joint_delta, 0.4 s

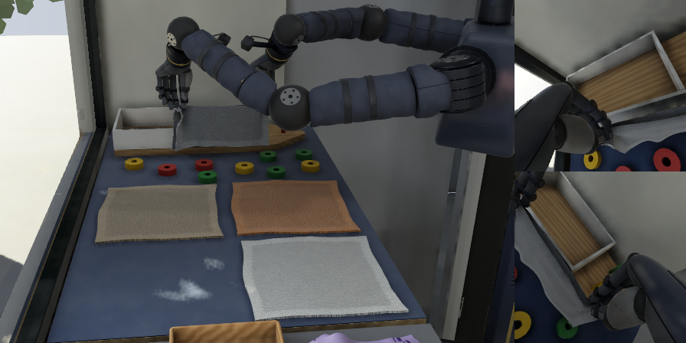R joints 98 -17 -88 60 61 -102 103, 562 154 1092, 1 2 -100, 87 -50 0, 0, tips 11 36 124, 21 49 125, 2 52 126, -13 47 121, -28 49 109. L joints 77 31 -42 54 71 -81 -26, 714 274 1092, -1 -1 -100, -79 62 0, 0, tips 18 -40 125, 22 -55 127, 4 -51 125, -12 -47 122, -28 -49 109. Torso joints 722. Base. Camera -157 1451 1544, 44 -80 -40, -87 -49 1

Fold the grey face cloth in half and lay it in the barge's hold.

R501503501507500498503500t508532486i498483492m502490495r500500500l500500500 L499502500506500499503500t501469485i498520491m501508495r500500500l500500500 B588504552
